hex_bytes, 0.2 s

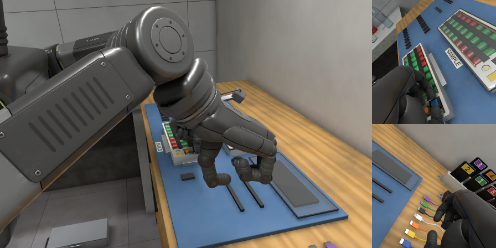R 58 245 327, 0 100 0, 98 0 21, 7, tips 17 31 107, 18 63 108, 6 43 74, -9 41 66, -21 39 59. L 5 374 663, 0 100 0, 20 0 -98, 4, tips 18 -33 107, 19 -59 108, 7 -44 67, -9 -41 60, -21 -41 54. Base. Camera 407, -2 41 91, 100 5 0

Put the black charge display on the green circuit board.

800800800800800800EC7800800800800800800800800800800800800800800800800800800800800800FE6800800800800800800800800800800800800800800800800800800
